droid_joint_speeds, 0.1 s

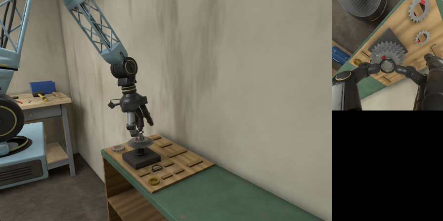R joints -11 13 -2 134 -16 27 -31, 530 34 144, 13 -11 -98, 60 80 -1, 34, tips 0 -30 158, 30 103 172, 0 28 159, -30 110 169. Torso joints 543. Camera 206 -837 505, 45 85 -28, 88 -47 -2

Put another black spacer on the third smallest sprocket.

[0.02, 0.11, -0.02, 0.00, -0.03, -0.12, 0.00, 0.87, 0.000, 0.000, 0.000, 0.000, 0.000, 0.000, 0.000, 0.000, 0.000, 0.000, 0.000, 0.000, -0.001]
